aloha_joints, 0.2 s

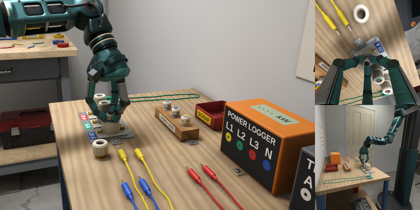R joints -23 23 70 -38 -82 -105, 517 116 56, 0 0 -100, -64 77 0, 19, tips 0 -20 153, 14 8 153, -14 8 153. Torso joints 825. Base. Camera 505 -589 347, 17 92 -36, 98 -17 3
[-0.407, 0.395, 1.228, -0.669, -1.426, -1.824, 0.13, 0.000, -0.020, 0.153, 0.014, 0.008, 0.153, -0.014, 0.008, 0.153, 0.825, 0.000, 0.000, 0.000]

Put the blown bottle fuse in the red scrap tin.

[-0.407, 0.394, 1.228, -0.669, -1.426, -1.824, 0.01, 0.000, -0.009, 0.148, 0.000, 0.000, 0.145, 0.000, 0.000, 0.145, 0.825, 0.000, 0.000, 0.000]
